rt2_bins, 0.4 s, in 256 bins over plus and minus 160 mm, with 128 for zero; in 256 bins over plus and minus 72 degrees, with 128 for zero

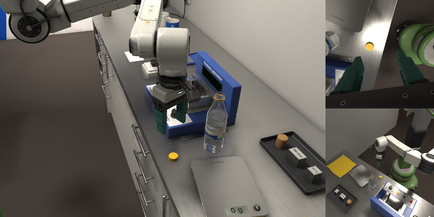R 284 -504 186, 0 0 -100, -93 36 0, 62. Camera -306 -769 684, 73 36 -57, 45 -89 1

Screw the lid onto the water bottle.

0 165 135 69 128 128 165 114
